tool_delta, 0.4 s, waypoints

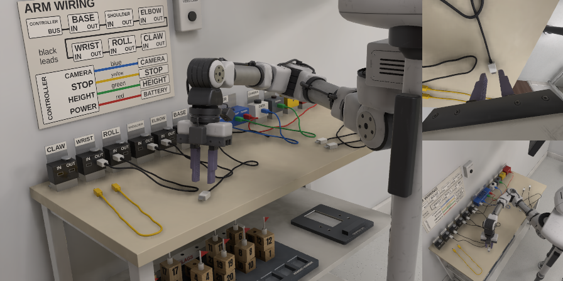R -40 410 1005, -8 98 -18, 91 0 -41, 26. Base. Camera 460, -2 31 95, 100 6 0

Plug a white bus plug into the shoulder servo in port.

R508501536500495501503 B500500500
